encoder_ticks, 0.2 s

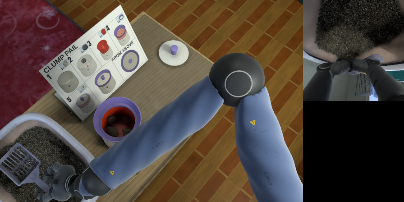R joints 123 17 -122 116 -33 -22 49, 793 165 149, 58 45 -68, -69 72 -11, 0, tips 0 -3 165, 15 -28 115, -15 32 178. Torso joints 532. Base. Camera 444 -26 1173, 30 -26 -92, -65 -76 0
3449,2238,657,3373,1676,1801,2609,0,0,-3,165,15,-28,115,-15,32,178,532,0,0,2048

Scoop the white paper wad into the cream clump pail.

3457,2242,658,3364,1671,1859,2624,0,0,3,162,15,-26,117,-15,15,173,530,0,1,2051
